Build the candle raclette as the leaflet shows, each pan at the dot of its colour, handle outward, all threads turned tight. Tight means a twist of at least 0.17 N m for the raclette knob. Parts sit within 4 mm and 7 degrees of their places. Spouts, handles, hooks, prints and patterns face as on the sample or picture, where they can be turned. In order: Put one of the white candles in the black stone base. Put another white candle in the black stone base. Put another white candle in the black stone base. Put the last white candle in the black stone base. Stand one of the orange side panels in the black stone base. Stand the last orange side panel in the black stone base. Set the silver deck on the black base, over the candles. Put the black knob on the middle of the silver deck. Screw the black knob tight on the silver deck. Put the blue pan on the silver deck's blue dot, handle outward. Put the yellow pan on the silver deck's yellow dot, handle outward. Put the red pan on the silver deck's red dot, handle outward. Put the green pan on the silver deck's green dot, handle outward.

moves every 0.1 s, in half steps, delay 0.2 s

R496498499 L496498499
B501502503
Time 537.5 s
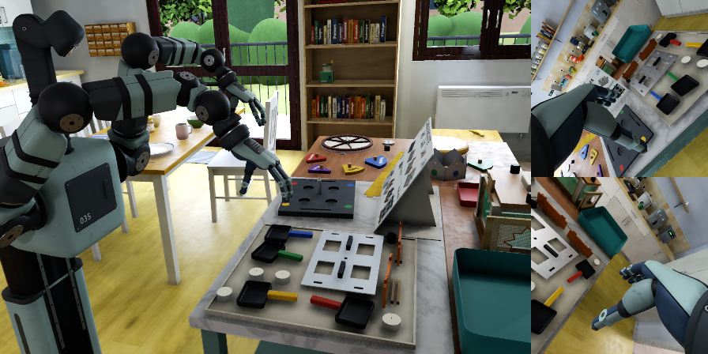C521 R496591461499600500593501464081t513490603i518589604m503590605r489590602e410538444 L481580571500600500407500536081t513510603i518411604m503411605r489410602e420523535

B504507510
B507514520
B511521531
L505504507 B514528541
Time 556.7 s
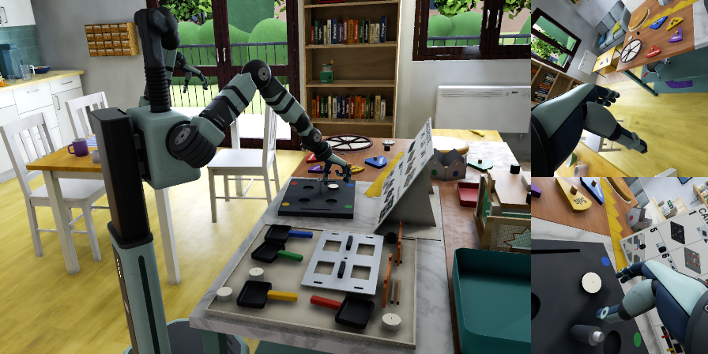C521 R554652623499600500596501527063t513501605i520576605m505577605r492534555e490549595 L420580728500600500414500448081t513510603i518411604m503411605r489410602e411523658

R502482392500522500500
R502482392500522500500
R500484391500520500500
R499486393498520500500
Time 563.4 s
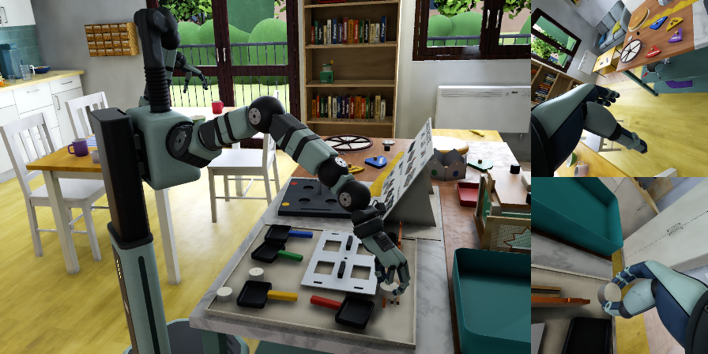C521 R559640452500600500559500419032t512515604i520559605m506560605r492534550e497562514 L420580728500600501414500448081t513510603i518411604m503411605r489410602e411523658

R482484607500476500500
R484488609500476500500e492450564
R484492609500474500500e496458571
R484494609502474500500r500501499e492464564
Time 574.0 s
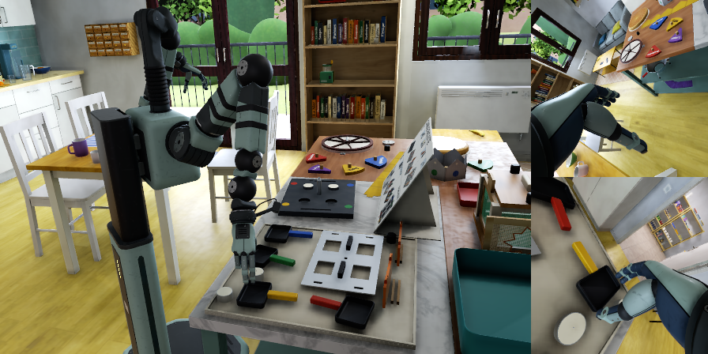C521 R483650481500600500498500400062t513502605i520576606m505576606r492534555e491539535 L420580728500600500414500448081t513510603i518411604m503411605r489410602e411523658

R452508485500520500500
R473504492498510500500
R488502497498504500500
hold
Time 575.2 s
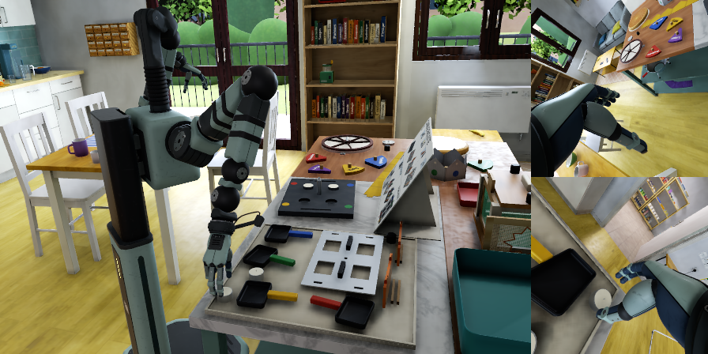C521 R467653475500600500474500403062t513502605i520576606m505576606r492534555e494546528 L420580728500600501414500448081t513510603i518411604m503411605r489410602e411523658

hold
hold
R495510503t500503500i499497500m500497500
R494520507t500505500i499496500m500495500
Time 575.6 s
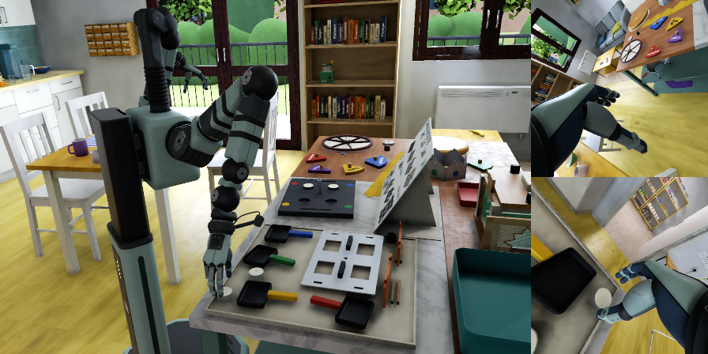C521 R467653475500600500474500403062t513502605i520576606m505576606r492534555e494546528 L420580728500600501414500448081t513510603i518411604m503411605r489410602e411523658

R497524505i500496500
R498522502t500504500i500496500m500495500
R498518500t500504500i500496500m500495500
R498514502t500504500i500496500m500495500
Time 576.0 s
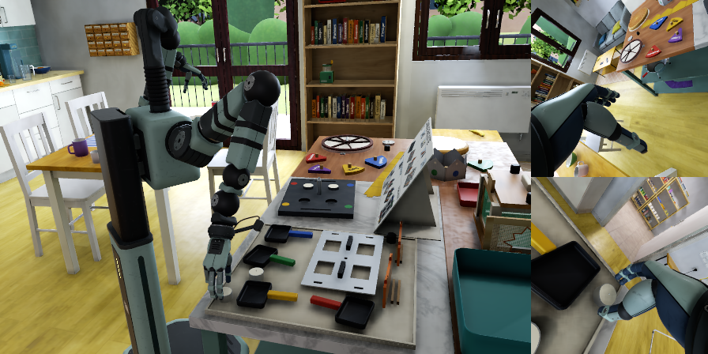C521 R467657476500600500474500403053t513506605i520572606m505572606r492534555e495549526 L420580728500600501414500448081t513510603i518411604m503411605r489410602e411523658

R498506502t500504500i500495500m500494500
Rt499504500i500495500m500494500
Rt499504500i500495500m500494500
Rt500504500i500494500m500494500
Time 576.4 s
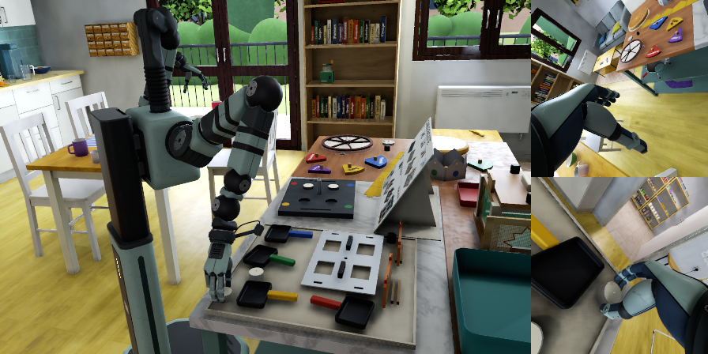C521 R466660476500600500474500403043t513510605i520567606m505565606r492534555e496551524 L420580728500600501414500448081t513510603i518411604m503411605r489410602e411523658

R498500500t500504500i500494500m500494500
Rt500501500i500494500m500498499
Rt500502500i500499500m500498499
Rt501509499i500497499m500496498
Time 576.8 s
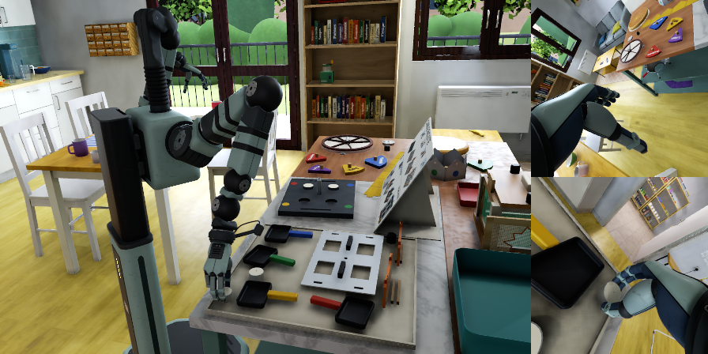C521 R466660476500600500474500403034t512513605i520560606m505559606r492534555e496551524 L420580728500600501414500448081t513510603i518411604m503411605r489410602e411523658

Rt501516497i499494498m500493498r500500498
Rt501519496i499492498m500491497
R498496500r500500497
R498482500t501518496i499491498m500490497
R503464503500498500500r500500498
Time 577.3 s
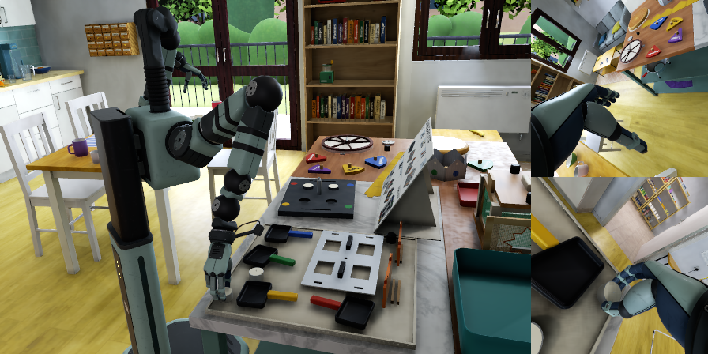C521 R466660476500600500474500403032t513514605i520560605m505559605r492534554e496551523 L420580728500600501414500448081t513510603i518411604m503411605r489410602e411523658

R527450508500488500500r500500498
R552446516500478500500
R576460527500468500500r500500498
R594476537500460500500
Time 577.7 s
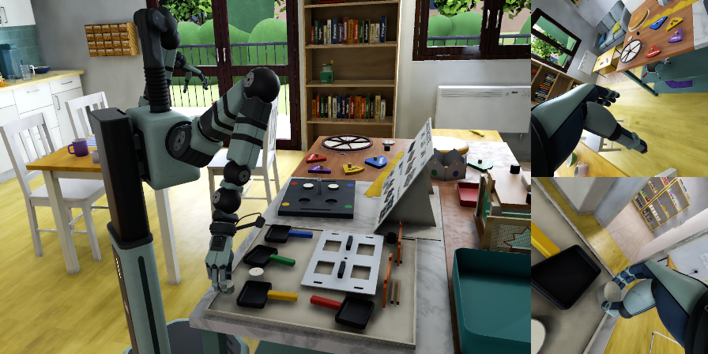C521 R469653477500600500478500403032t513515604i520560605m505559605r492534551e495545529 L420580728500600501414500448081t513510603i518411604m503411605r489410602e411523658

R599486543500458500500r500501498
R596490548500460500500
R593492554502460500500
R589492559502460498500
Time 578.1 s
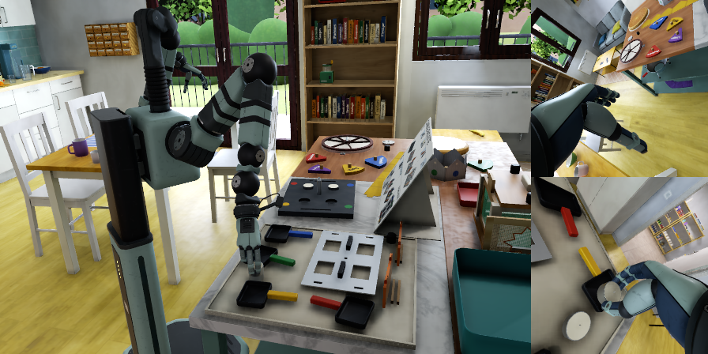C521 R489647484500600500505500400032t513515604i520560605m505559605r492534549e494539544 L420580728500600501414500448081t513510603i518411604m503411605r489410602e411523658

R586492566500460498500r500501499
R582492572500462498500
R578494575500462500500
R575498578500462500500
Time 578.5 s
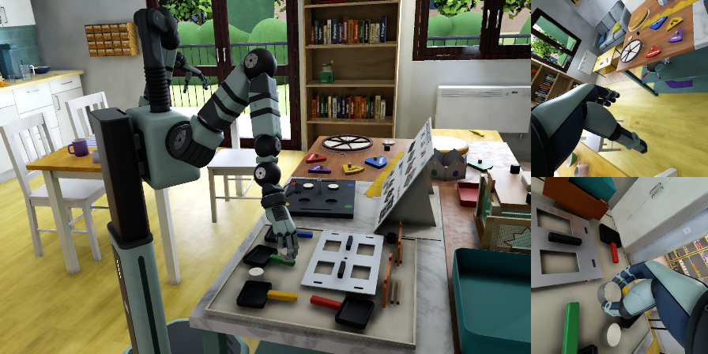C521 R509646498500600500535500406032t513515604i520560605m505559605r492535548e494538556 L420580728500600501414500448081t513510603i518411604m503411605r489410602e411523658

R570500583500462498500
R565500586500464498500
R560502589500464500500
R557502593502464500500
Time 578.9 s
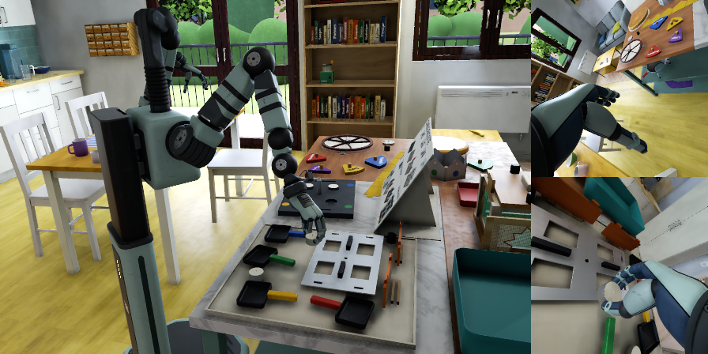C521 R525645515500600500560500420032t513515604i520560605m505559605r492536547e493538567 L420580728500600501414500448081t513510603i518411604m503411605r489410602e411523658

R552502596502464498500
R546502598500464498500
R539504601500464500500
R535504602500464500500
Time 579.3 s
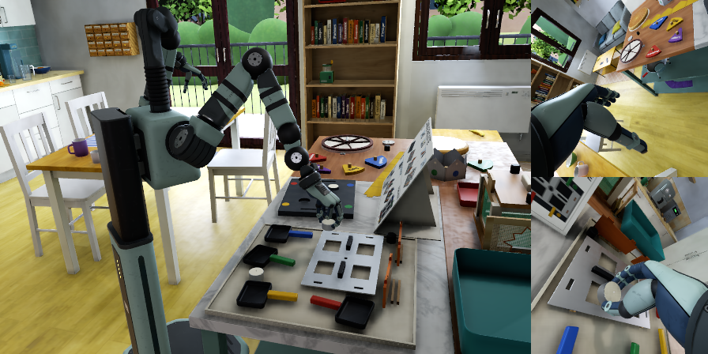C521 R538646536500600500580500440032t513515604i520560605m505559605r492536547e491539577 L420580728500600501414500448081t513510603i518411604m503411605r489410602e411523658

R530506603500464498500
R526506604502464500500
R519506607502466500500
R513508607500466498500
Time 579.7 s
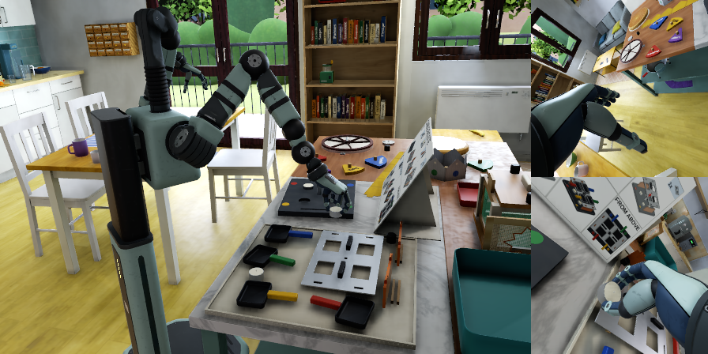C521 R545647556499600499592500461032t513515604i520560605m505559605r492536547e488541586 L420580728500600500414500448081t513510603i518411604m503411605r489410602e411523658

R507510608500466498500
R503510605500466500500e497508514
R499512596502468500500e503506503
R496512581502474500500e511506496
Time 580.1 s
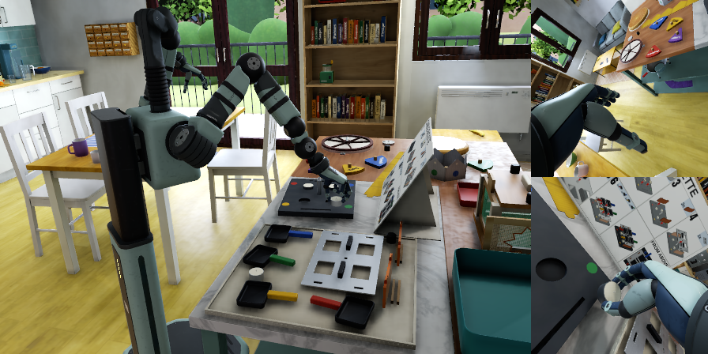C521 R549650583500600500599500489032t513515604i520560605m505559605r492536547e485544594 L420580728500600500414500448081t513510603i518411604m503411605r489410602e411523658

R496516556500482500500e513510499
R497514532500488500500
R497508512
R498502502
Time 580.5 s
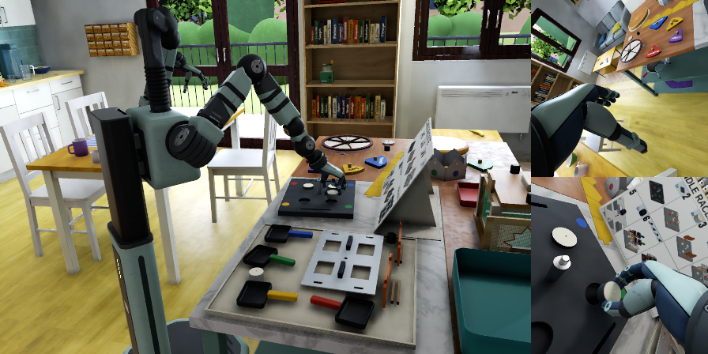C521 R549653601499600500600501509032t513515604i520560605m505559605r492536547e486545594 L420580728500600500414500448081t513510603i518411604m503411605r489410602e411523658

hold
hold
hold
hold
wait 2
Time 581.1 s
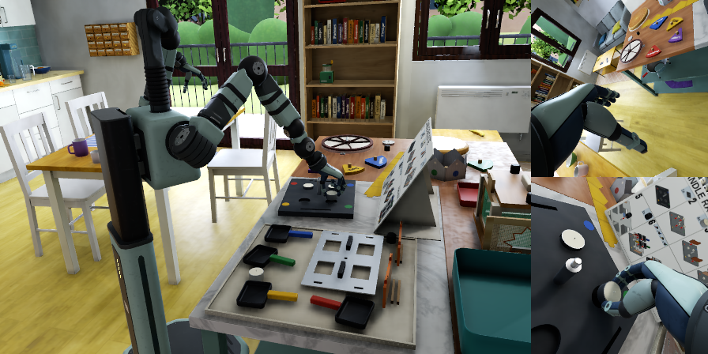C521 R549654603499600500599501512032t513515604i520560605m505559605r492536547e487546595 L420580728500600500414500448081t513510603i518411604m503411605r489410602e411523658

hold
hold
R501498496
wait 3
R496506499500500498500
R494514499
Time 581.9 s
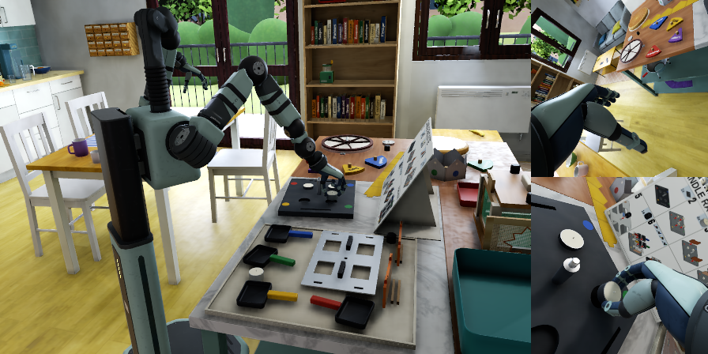C521 R549654602499600500599501512032t513515604i520560605m505559605r492536547e487546595 L420580728500600500414500448081t513510603i518411604m503411605r489410602e411523658

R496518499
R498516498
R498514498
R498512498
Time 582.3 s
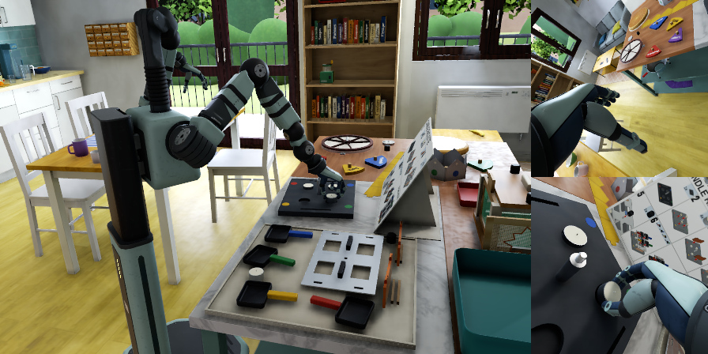C521 R548657603500600500599500512032t513515604i520560605m505559605r492536547e488548596 L420580728500600500414500448081t513510603i518411604m503411605r489410602e411523658

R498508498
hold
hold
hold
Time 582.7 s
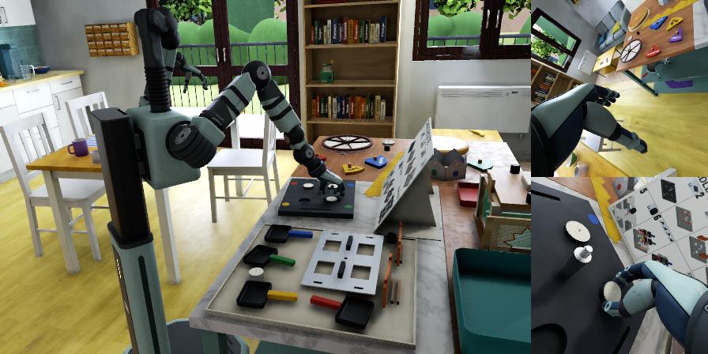C521 R548660603500600500599500512032t513515604i520559605m505558605r492536547e489550596 L420580728500600500414500448081t513510603i518411604m503411605r489410602e411523658

hold
Rt501509499i499495499m500495499
Rt500501500i500499500m500499500
Rt500499500i500501500m500501500
Ri500501500
Rt500500499i500501500m500501500
Ri500502500m500502500
Rt500496500i500505500m500506500
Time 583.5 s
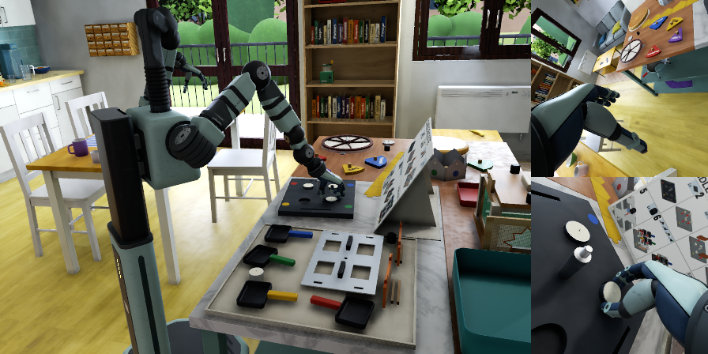C521 R548660602500600500599500512035t513512605i520561605m505560606r492536547e489550596 L420580728500600500414500448081t513510603i518411604m503411605r489410602e411523658

Rt500492500i500509500m500513499r500499504
Rt500490501i500511500m500514500
Rt500491500i500511500m500511500r500499505
Rt500495500r500499505
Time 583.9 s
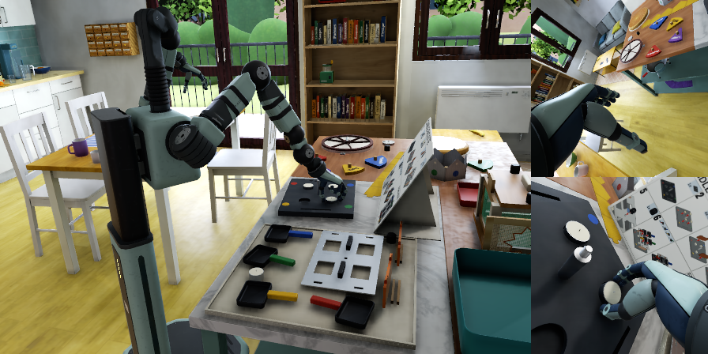C521 R548660602500600500599500512048t513507604i520568606m505569605r492535549e489550596 L420580728500600500414500448081t513510603i518411604m503411605r489410602e411523658

Rt500499500
R499492496
R499480494500502500500r500500501
R497472475
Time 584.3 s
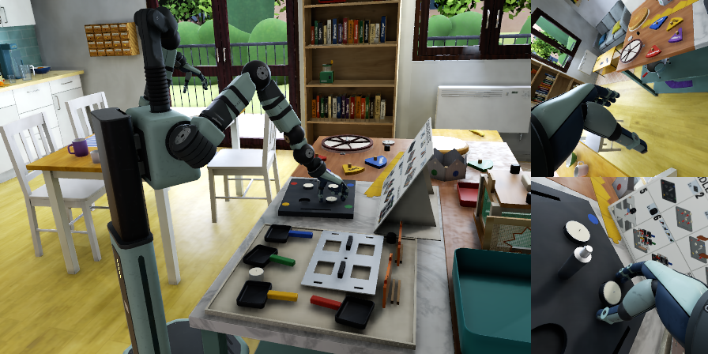C521 R548660602500600500599500512063t513501604i520577606m505576605r492534555e489550596 L420580728500600500414500448081t513510603i518411604m503411605r489410602e411523658

R496470446500502500500
R494472419500504500500
R492480400500506500500
R485486392502506500500
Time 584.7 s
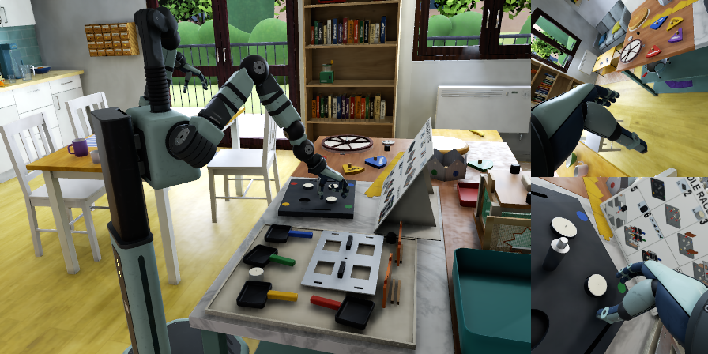C521 R548654595500600500600500510063t513502605i520577606m505577605r492534555e488545592 L420580728500600500414500448081t513510603i518411604m503411605r489410602e411523658

R479488391502506500500
R473488393500506500500
R468490395498506500500
R464490396500506500500
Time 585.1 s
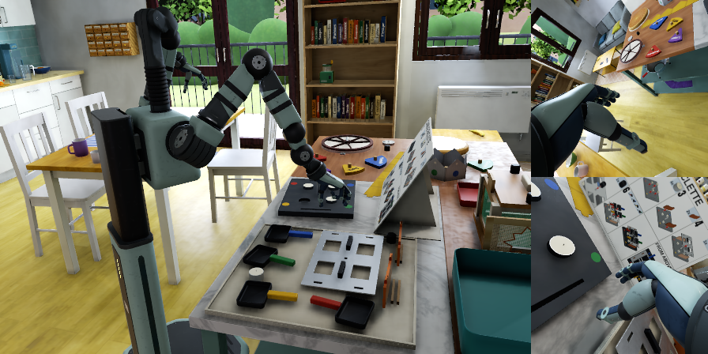C521 R545651571500600500600500505063t513502605i520577606m505577605r492534555e491540577 L420580728500600500414500448081t513510603i518411604m503411605r489410602e411523658

R459492399500506500500
R453494399500506500500
R446496402500506500500
R441498405500506500500e486498427
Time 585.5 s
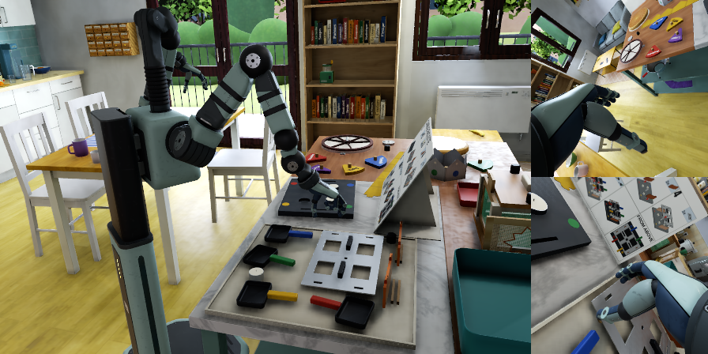C521 R537649549500600500600500501063t513502605i520577606m505577605r492534555e491536559 L420580728500600500414500448081t513510603i518411604m503411605r489410602e411523658

R439500408500506500500e496506454
R435500414498506502500e505516466
R429502416498506502500e511520461
R424504417500506500500e515528452
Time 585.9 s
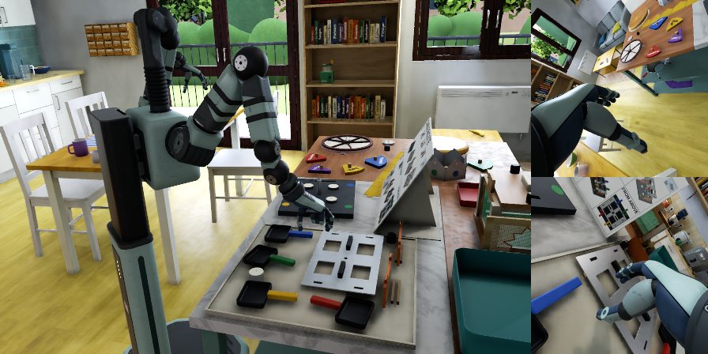C521 R524648528500600501600500496063t513502605i520577606m505577605r492534555e488535542 L420580728500600501414500448081t513510603i518411604m503411605r489410602e411523658

R421504421500508500500e518538449
R417506424500508500500e510540439
R413506429500506500500e494538425
R415510438500506500500
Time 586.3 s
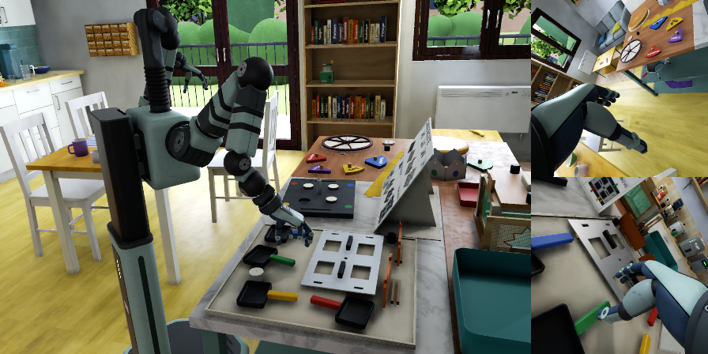C521 R511649513500600500600500491063t513502605i520577606m505577605r492534555e491541532 L420580728500600500414500448081t513510603i518411604m503411605r489410602e411523658

R422512448498506500500
R435512461498506500500
R456510476500504500500
R476506488
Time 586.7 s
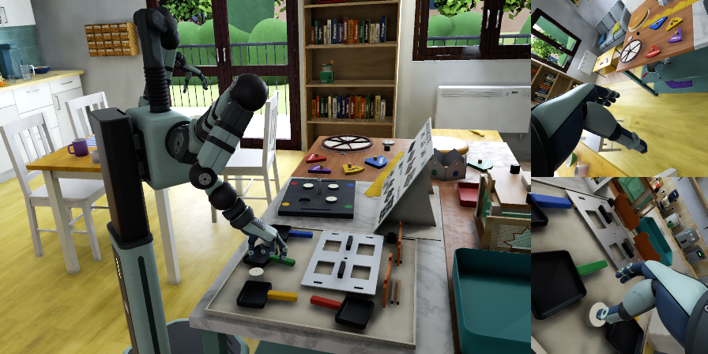C521 R491652498500600500599500486063t513502605i520577606m505577605r492534555e487548515 L420580728500600501414500448081t513510603i518411604m503411605r489410602e411523658

hold
hold
hold
hold
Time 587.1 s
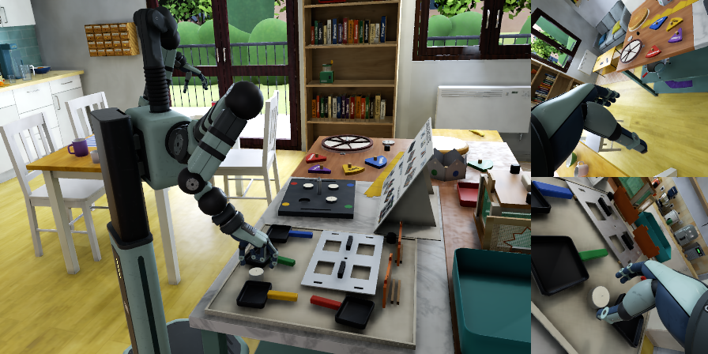C521 R487653496500600500599500484063t513502605i520577606m505577605r492534555e485552509 L420580728500600500414500448081t513510603i518411604m503411605r489410602e411523658

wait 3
R496500501
hold
R498498502
hold
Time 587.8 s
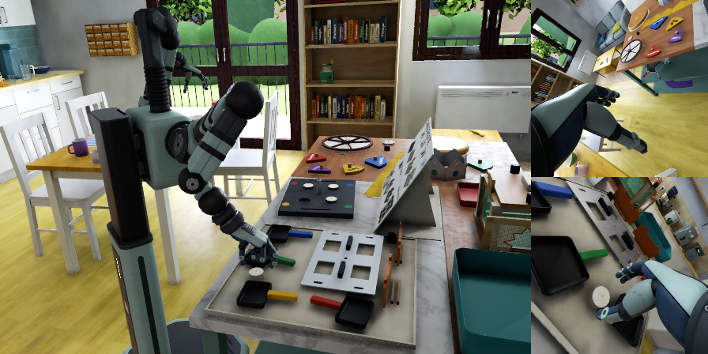C521 R487653496500600500599500484063t513502605i520577606m505577605r492534555e485552510 L420580728500600501414500448081t513510603i518411604m503411605r489410602e411523658

hold
R497510503500502500500t500501500i500499500m500498500
R495522505t500504500i500496500m500495500
R495526503
R498522502t500504500i500496500m500495500
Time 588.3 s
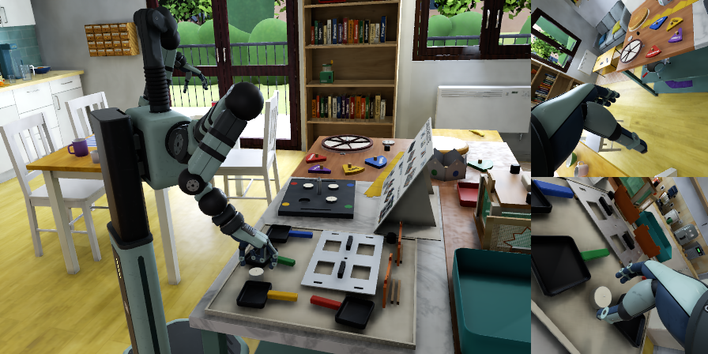C521 R487654496500600500599500484062t513502605i520577606m505576605r492534555e485552509 L420580728500600501414500448081t513510603i518411604m503411605r489410602e411523658

R498518502t500504500i500496500m500495500
R498514500t500504500i500496500m500495500
Rt500504500i500496500m500495500
Rt500504500i500495500m500495500
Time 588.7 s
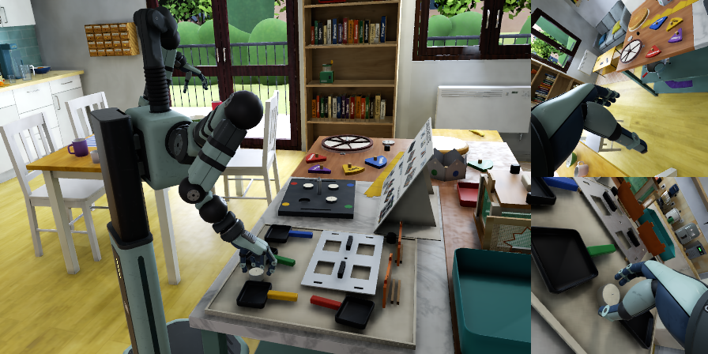C521 R487659497500600500599500484051t513507605i520571606m505569605r492534555e485557505 L420580728500600501414500448081t513510603i518411604m503411605r489410602e411523658

R498498502t500504500i500495500m500495500
Rt500504500i500495500m500495500
Rt500504500i500494500m500495500
Rt500504500i500494500m500495500
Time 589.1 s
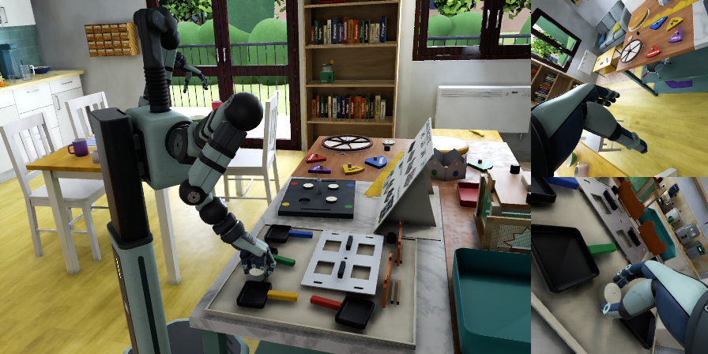C521 R487660497500600500599500484040t513511605i520565606m505563605r492534555e484557505 L420580728500600501414500448081t513510603i518411604m503411605r489410602e411523658

Rt500499500i500494500m500499500
Ri500494500
Rt500506499i499498499m500497499
Rt501515498i499496499m500494498r500500498
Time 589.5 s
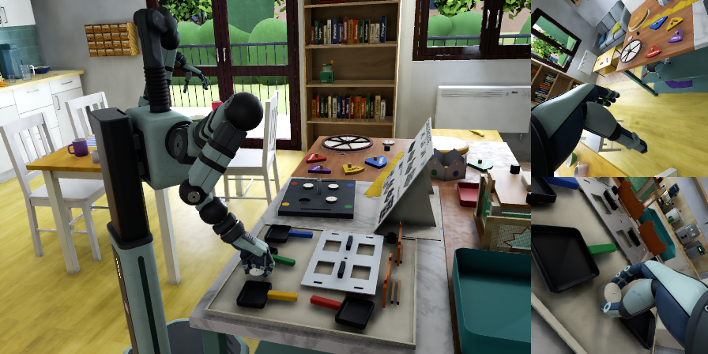C521 R487660497500600500599500484035t513512605i520559606m505560606r492534555e485557505 L420580728500600501414500448081t513510603i518411604m503411605r489410602e411523658

Rt501514498i499497499
Ri499495499m500494498r500500497e492494498
Rt501513498i499494498e482486496
Rm500493498r500500498e477482495
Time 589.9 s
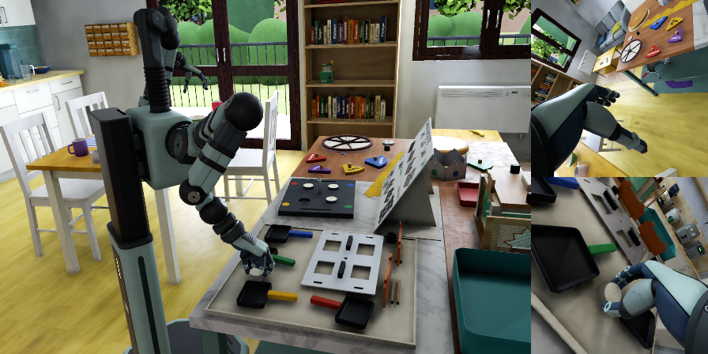C521 R487660496500600500599500484033t513514604i520559606m505559605r492534554e485557505 L420580728500600501414500448081t513510603i518411604m503411605r489410602e411523658

R498492500t501514498r500500498e478478499
R498478500r500500498e485470513
R512462501500504500500r500500498
R541452501500514500500t500515497i499493499r500500498
